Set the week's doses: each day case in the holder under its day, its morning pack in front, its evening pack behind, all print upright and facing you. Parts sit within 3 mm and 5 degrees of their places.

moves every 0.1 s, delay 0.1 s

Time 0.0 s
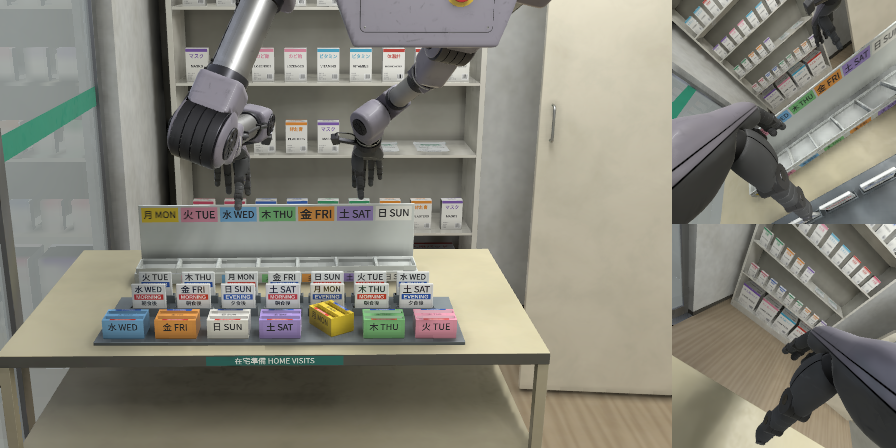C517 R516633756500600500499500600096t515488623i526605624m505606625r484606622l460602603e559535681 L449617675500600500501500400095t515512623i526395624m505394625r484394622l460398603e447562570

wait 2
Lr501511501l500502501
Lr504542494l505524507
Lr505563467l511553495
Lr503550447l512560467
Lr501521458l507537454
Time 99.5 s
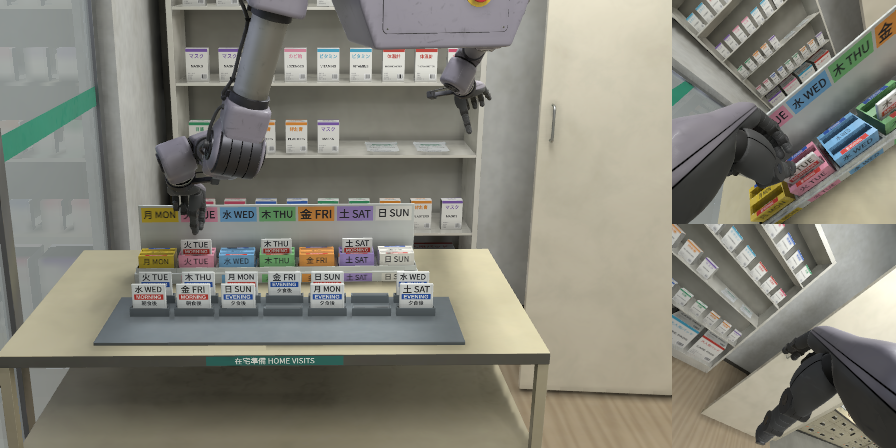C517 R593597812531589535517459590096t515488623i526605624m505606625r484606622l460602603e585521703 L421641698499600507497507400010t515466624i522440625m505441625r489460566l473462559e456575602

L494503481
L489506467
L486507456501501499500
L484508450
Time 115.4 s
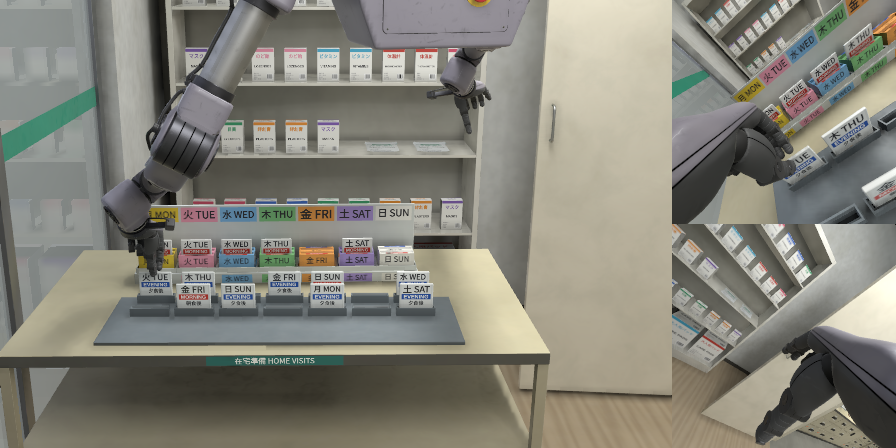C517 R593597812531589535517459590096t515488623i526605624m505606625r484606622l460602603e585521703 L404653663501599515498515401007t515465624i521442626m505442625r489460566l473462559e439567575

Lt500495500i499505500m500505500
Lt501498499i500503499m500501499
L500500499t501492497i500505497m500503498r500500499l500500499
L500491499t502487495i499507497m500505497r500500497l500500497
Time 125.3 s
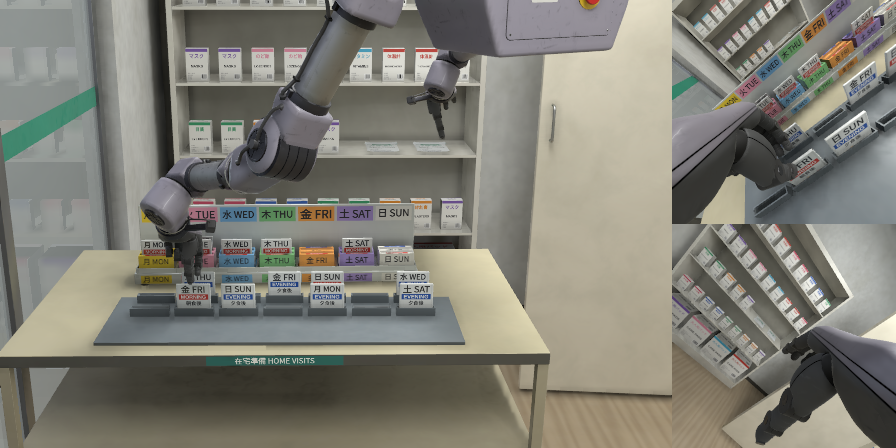C517 R569597796521589541494459591096t515488623i526605624m505606625r484606622l460602603e590521689 L426649646500599510495510401018t515470624i522436626m505436625r489460566l473463559e478568570

L501517500i499506500
L500514500t500495500i499507500m500505500
L500509500t500495500i499507499m500505500
Lt500496500i499507499m500505500
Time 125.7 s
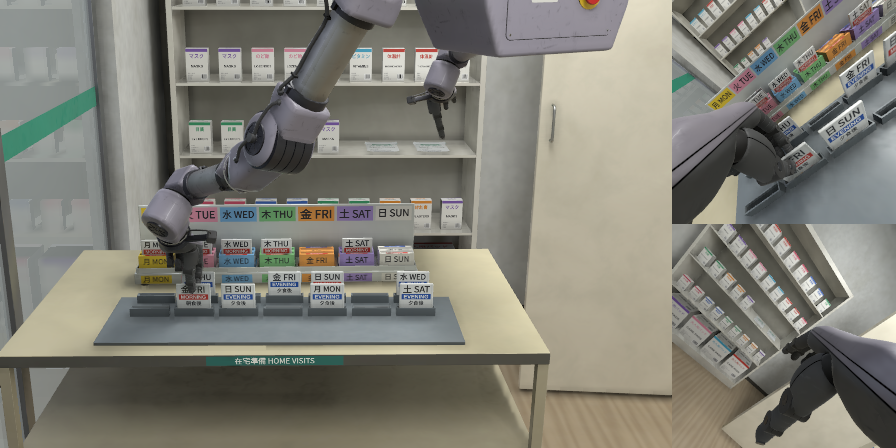C517 R569597796521589541494459591096t515488623i526605624m505606625r484606622l460602603e590521689 L427655646500600509495509401007t515464624i521443626m505441625r489460566l473463559e476566576

L500501500t500500499i500502500m500505500
L500500500t500501500m500505500
L500492500t500493498i500504498m500501499r500500499
L499481499500499500500t501486496i499506497m500502498r500500497l500500498
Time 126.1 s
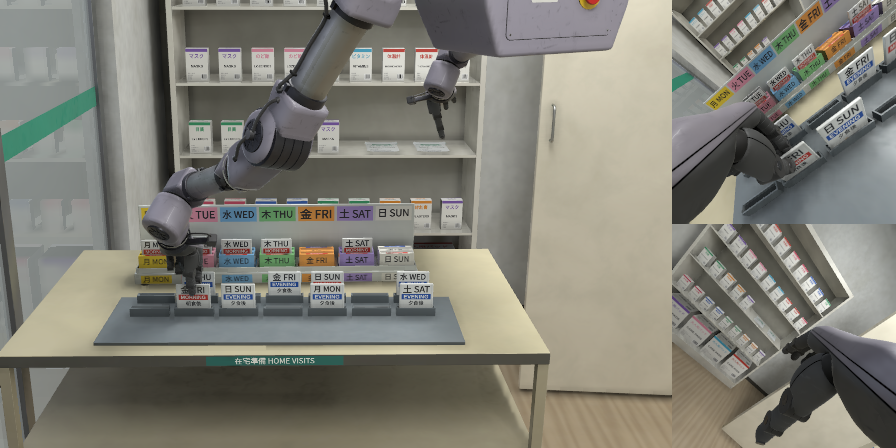C517 R569597796521589541494459591096t515488623i526605624m505606625r484606622l460602603e590521689 L427656646500600509495509401002t515464625i521446626m505447626r489460566l473463559e476566577

L497473494500494500500t502482494i499508497m500504497
L495468490500489500500t502485495m500506497r500500497l500500497
L494471488500486500500i499509497r500500497
L494474488500485499500l500500498
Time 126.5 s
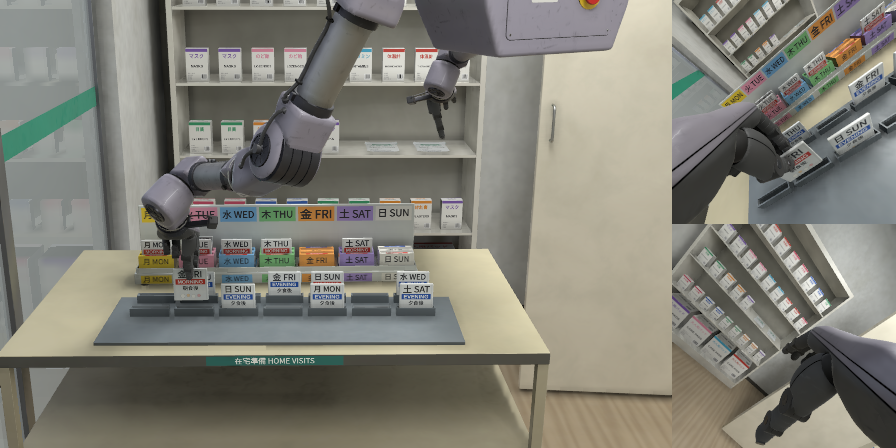C517 R569597796521589541494459591096t515488623i526605624m505606625r484606622l460602603e590521689 L425646644499600509503509400000t515461624i521446626m505446625r489460563l473463557e480570565

L495479490501487499500r500500497l500500498
L495483492501490500500
L497491496r500499497l500499498
L499497499
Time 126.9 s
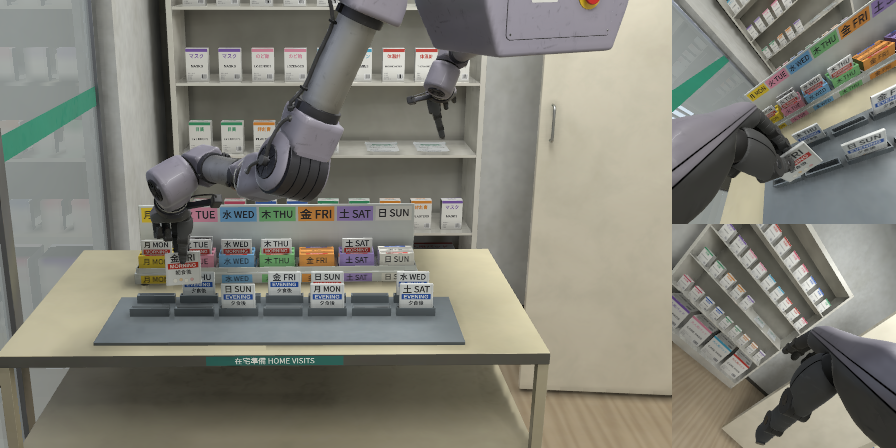C517 R569597796521589541494459591096t515488623i526605624m505606625r484606622l460602603e590521689 L423636639498600510522510403000t515461624i521446626m505446625r489460559l473463554e483572555

hold
Lr500499498l500499498
B501499499
B501493494
B501480485
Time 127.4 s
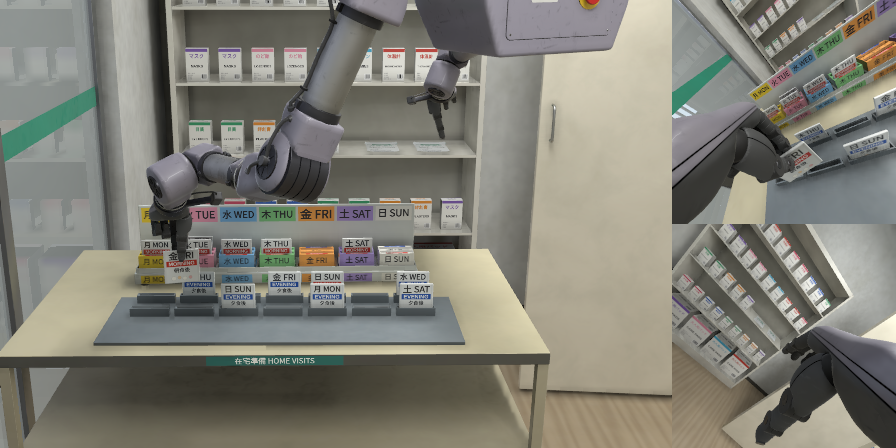C517 R569597796521589541494459591096t515488623i526605624m505606625r484606622l460602603e590521689 L423636639498600510523510403000t515461624i521446626m505446625r488458556l473461552e483572555

Lr500499500l500499499 B501465475
B502453467
B502445460
B502441457
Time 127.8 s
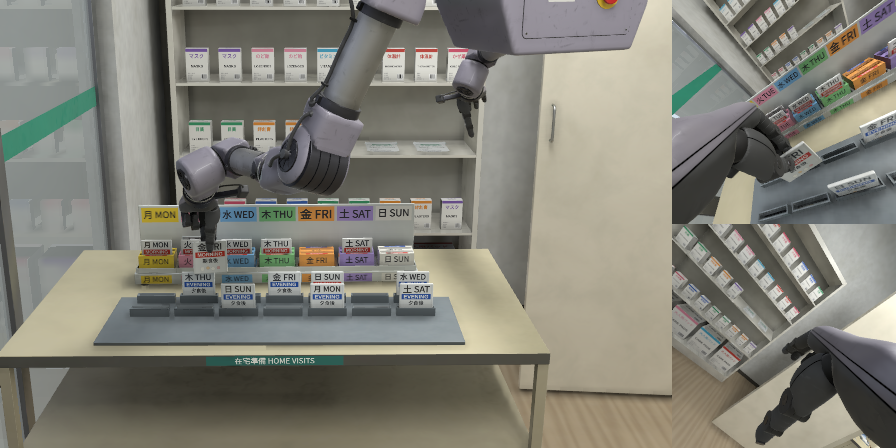C517 R596597802524589540500459591096t515488623i526605624m505606625r484606622l460602603e609521695 L439635656499599510516510402000t515461624i521446626m505446625r488457556l472460551e493572568

B502440457
B502443459
B502451465
B501462473
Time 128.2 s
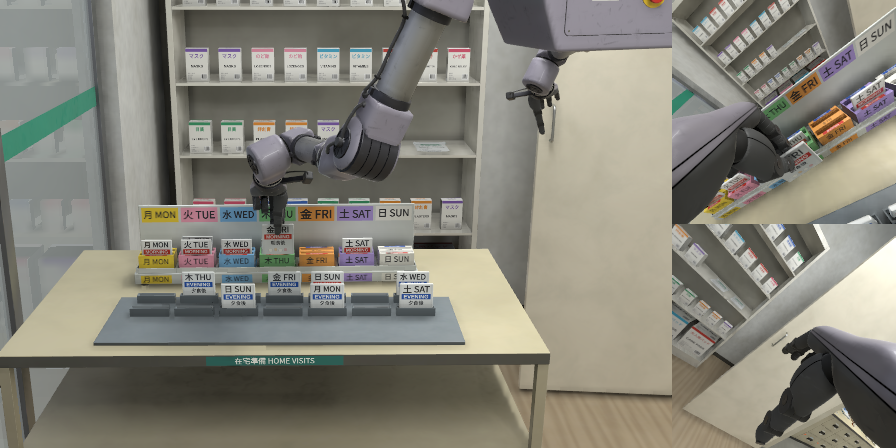C517 R641597810528589537510459591096t515488623i526605624m505606625r484606622l460602603e646521702 L468636682500600510505510401000t515461624i521446626m505446625r488457556l472460550e515572591

B501476482
B500490492
hold
hold
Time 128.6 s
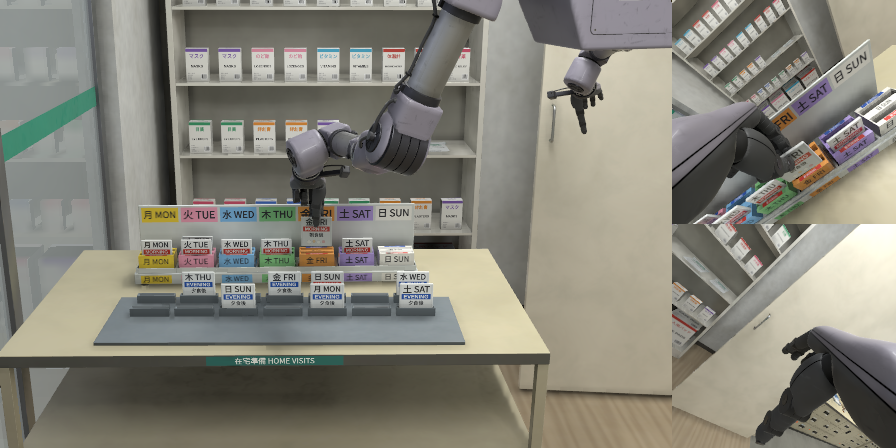C517 R671597812531589535517459590096t515488623i526605624m505606625r484606622l460602603e663521703 L489636697501600510498510401000t515461624i521446626m505446625r488457556l472460550e526572600

hold
hold
hold
L501503506499498500500
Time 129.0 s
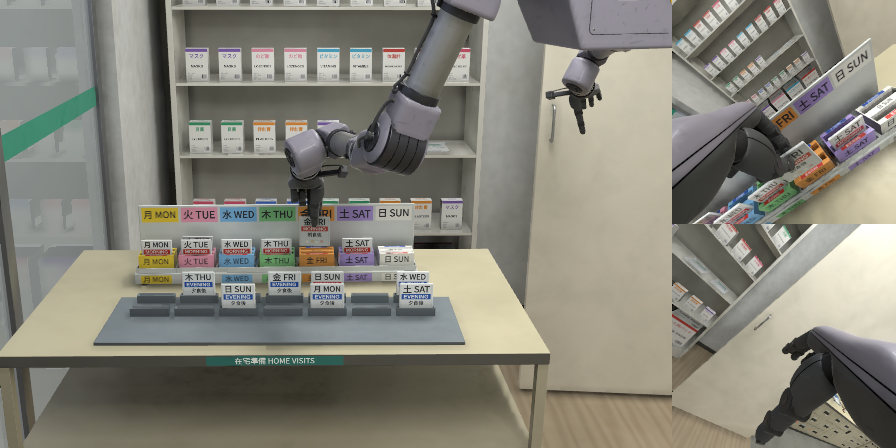C517 R669597811531589535517459590096t515488623i526605624m505606625r484606622l460602603e663521703 L488636696501600510498510401000t515461624i521446626m505446625r488457556l472460550e525572600

L503507511498496500500
L503509512498497499500
L501510507498498499500
L500511503
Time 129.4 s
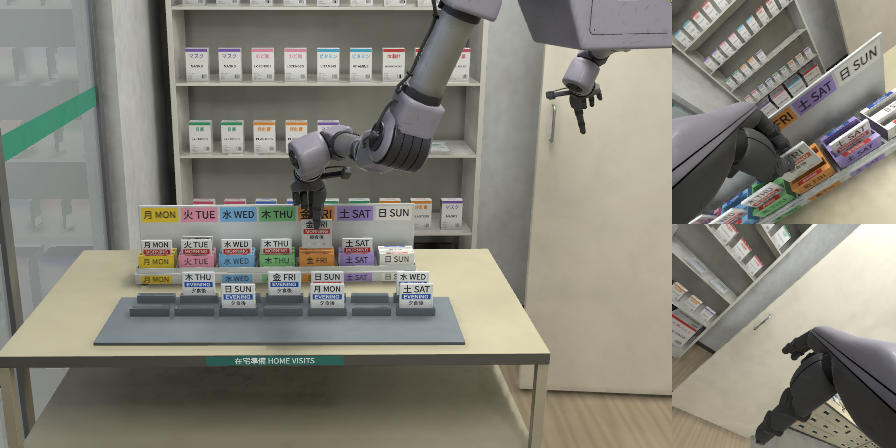C517 R670597811531589535517459590096t515488623i526605624m505606625r484606622l460602603e663521703 L489639700501600507502507400000t515461624i521446626m505446625r488457556l472460550e527572605

L501513501
L500516499t503486495i499509496
L500518500
L501517500
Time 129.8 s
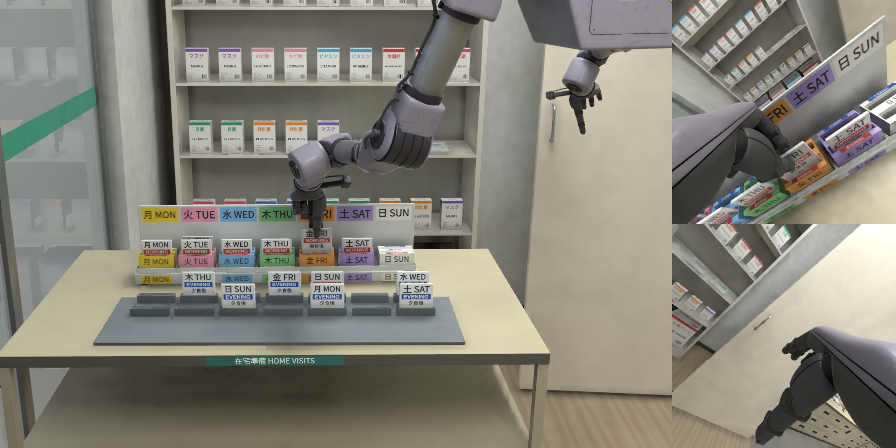C517 R669597811531589535517459590096t515488623i526605624m505606625r484606622l460602603e663521703 L489645701501600507502507400000t515462624i521447626m505446625r488457556l472460550e528572608

L500512500
L499507499
hold
hold
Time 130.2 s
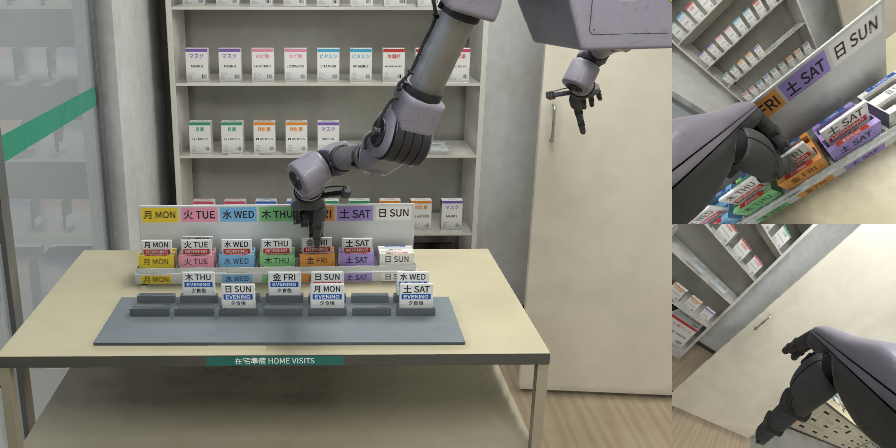C517 R669597811531589535517459590096t515488623i526605624m505606625r484606622l460602603e663521703 L489649700501600507502507400000t515462624i521446625m505446625r488457556l472460550e529571611

hold
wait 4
Lt501493498i500505498m500503498
L499501500t501500500i500501500m500501500
Lt500501500i500499500m500499500
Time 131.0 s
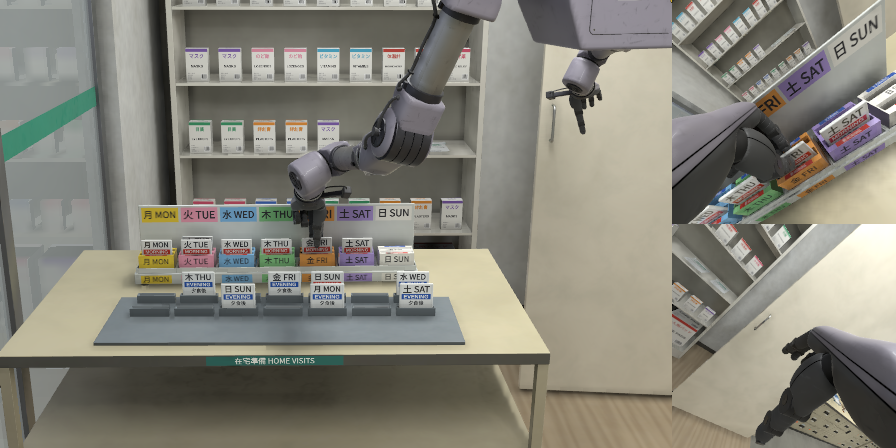C517 R669597811531589535517459590096t515488623i526605624m505606625r484606622l460602603e663521703 L489649701501600507502507400000t515462624i521446625m505446625r488457556l472460550e529571611

hold
L500500500t500500499i500499500m500499500
L500499500t500501500i500499500m500498500
L500494500t500504500i500496500m500496500
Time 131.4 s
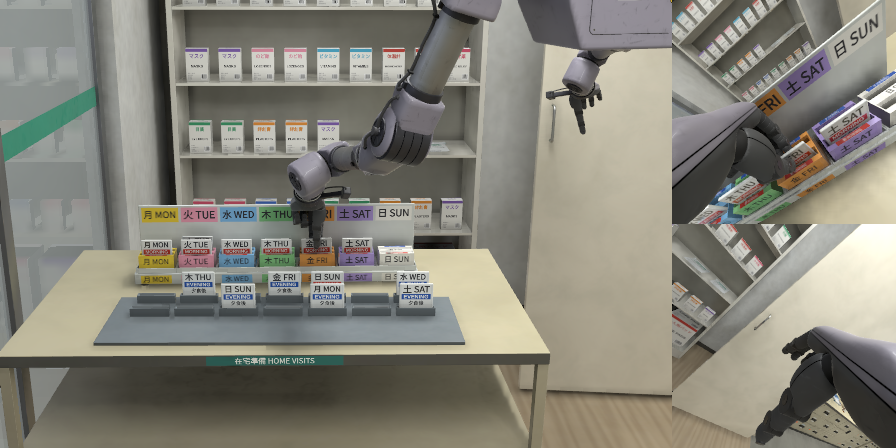C517 R669597811531589535517459590096t515488623i526605624m505606625r484606622l460602603e663521703 L489650701501600507502507400003t515464624i521445626m505445625r488457556l472460550e529571612

L500488500t500503500
L500481500t500501500r500502504l500501503
L500477500m500499500r500501505l500501504
L500483500r500501505l500501504
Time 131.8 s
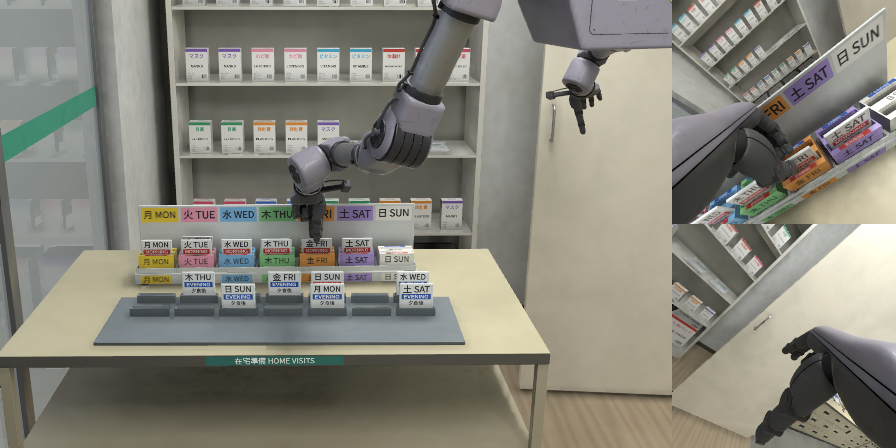C517 R669597811531589535517459590096t515488623i526605624m505606625r484606622l460602603e663521703 L489645701501600507502507400010t515467624i521441626m505441625r488458557l472460551e528572609

L501495500500500500500r500501505l500501505
Lr500501505l500501504
L500500500r500501504l500501504
hold
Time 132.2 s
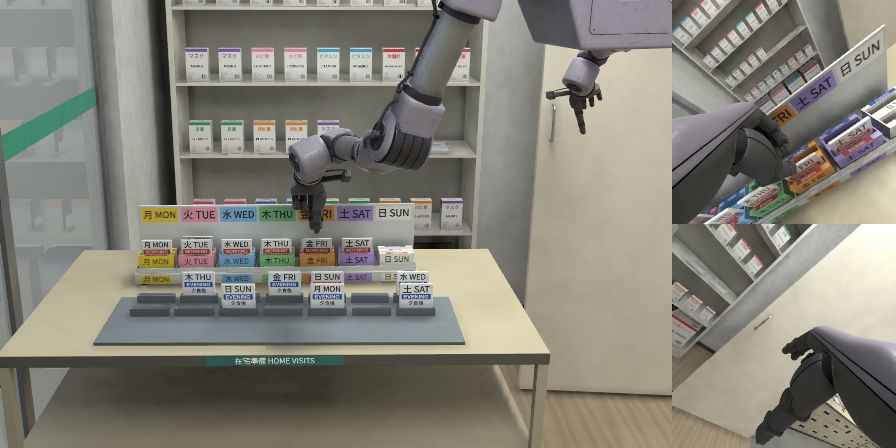C517 R670597811531589535517459590096t515488623i526605624m505606625r484606622l460602603e663521703 L489640701501600507502507400010t515466624i522441626m505441625r489459564l473462557e528572607

L500500499i500499500m500499500
L497502492t500504500i500496500m500496500
L492504482501500500500i500496500m500496500
L486506470502501501500
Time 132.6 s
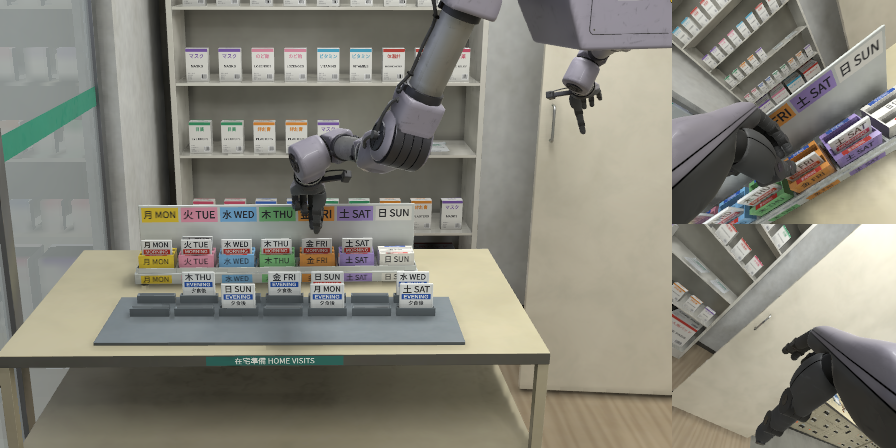C517 R670597812531589535517459590096t515488623i526605624m505606625r484606622l460602603e663521703 L489641699501600507502507400012t515467624i522439626m505439625r489460566l473462559e528572606

L482508460502501501500i500498500
L481510455503501500500m500499500
L480510454503502500500
L480510455503502500500
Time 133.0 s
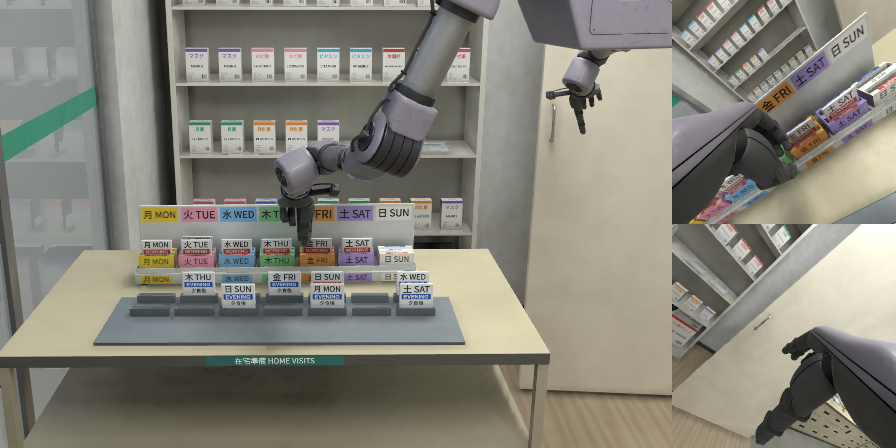C517 R669597811531589535517459590096t515488623i526605624m505606625r484606622l460602603e663521703 L483643687500600509501509400018t515470624i522436626m505437625r489460566l473462559e521571591

L482508459503501500500
L485507465502501500500
L489505476
L494503488
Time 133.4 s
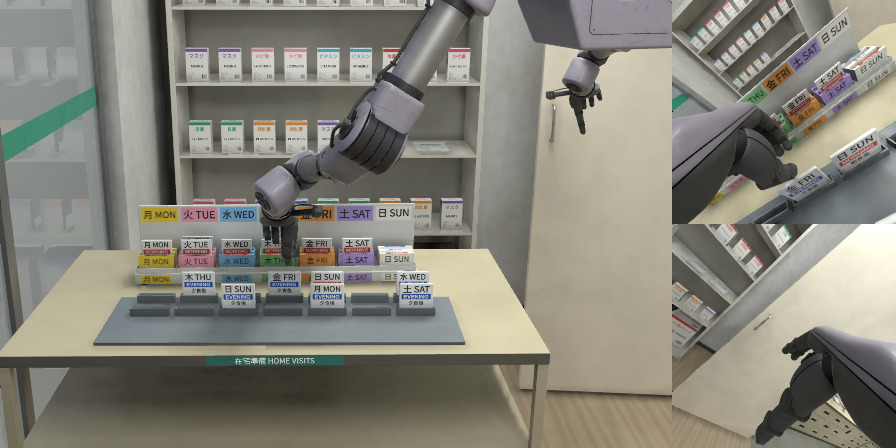C517 R669597811531589535517459590096t515488623i526605624m505606625r484606622l460602603e663521703 L474647666500599514499514401018t515470624i522436626m505436625r489460566l473462559e513565578

hold
L501500500500500500500
L501500501
hold
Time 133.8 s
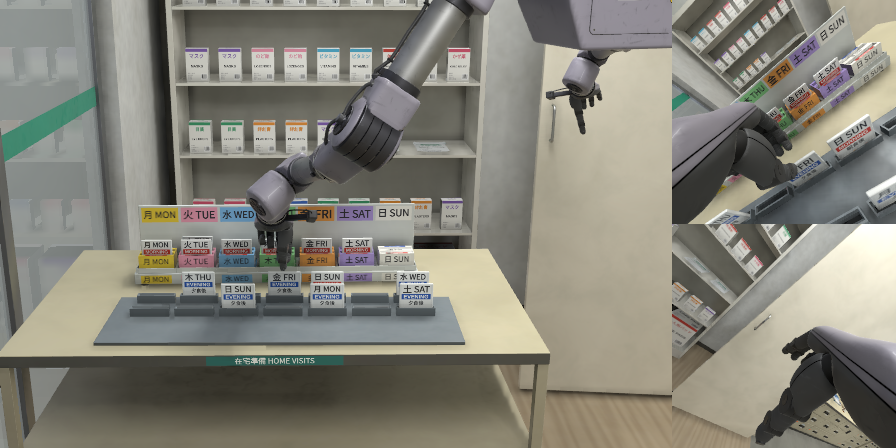C517 R669597811531589535517459590096t515488623i526605624m505606625r484606622l460602603e663521703 L472648663500599515499515401018t515470624i522436626m505436625r489460566l473462559e512564576

hold
L500508500t500497500i500504500m500503500
L500515500t500495500i499506500m500505500
L501517500t500495500i499506500m500505500
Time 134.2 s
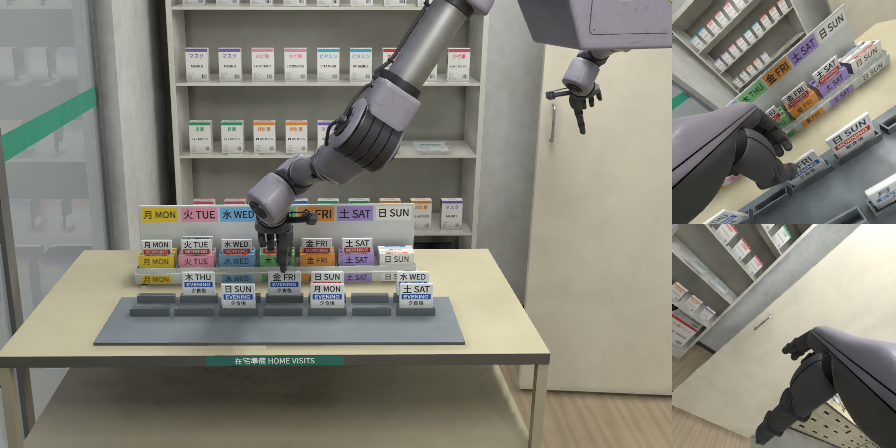C517 R669597811531589535517459590096t515488623i526605624m505606625r484606622l460602603e663521703 L472649663500599514499514401017t515469624i522436626m505436625r489460566l473462559e512564577

L500514500t500495500i499507500m500505500
L500509500t500496500i499507500m500505500
Lt500496500i499507499m500505500
L500501500t500499500i500503499m500505500
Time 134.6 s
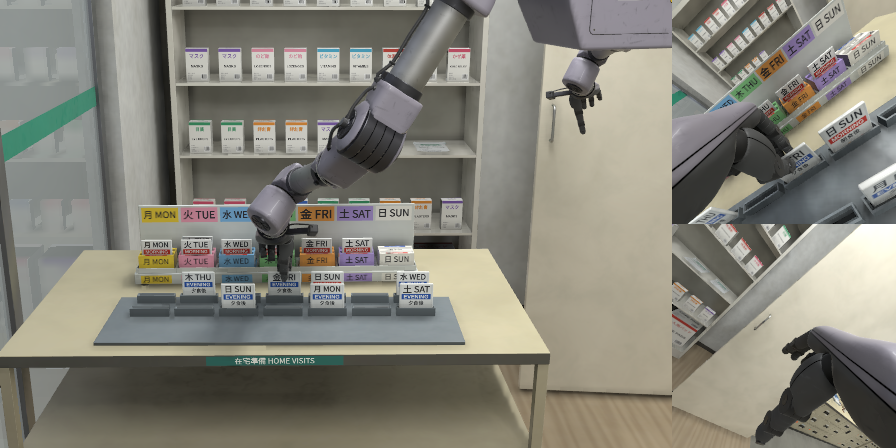C517 R669597811531589535517459590096t515488623i526605624m505606625r484606622l460602603e663521703 L473655664500599515499515401003t515463625i521445626m505444625r489460566l473462559e513566581

L500499500t500498500i500504499m500501500
L500490500t501492497i500505498m500502498r500500499l500500499
L500479501t501486495i499508497m500504497r500500497l500500497
L502470510t502484494i499509497m500506497
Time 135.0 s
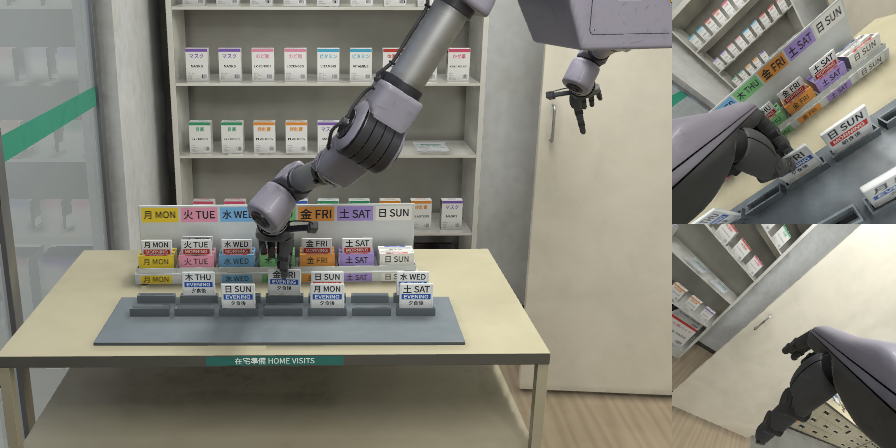C517 R670597811531589535517459590096t515488623i526605624m505606625r484606622l460602603e663521703 L473653664500599514499514401001t515463625i521447626m505446625r489460565l473462559e513565580

L506466522r500500497l500500498
L510468534r500500497l500500498
L513470543l500500498
L514473547500499500500i499509496r500500497l500500498
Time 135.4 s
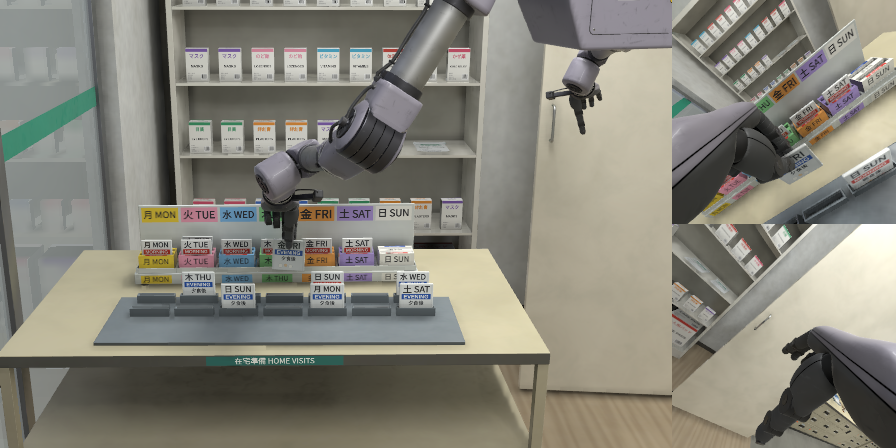C517 R669597811531589535517459590096t515488623i526605624m505606625r484606622l460602603e663521703 L476639674500599514499514401000t515462624i521447626m505446625r489460561l473462556e513565578

L514475548
L515478549500499500500r500499497l500499498
L515484549500499500500
L517500543500499500500
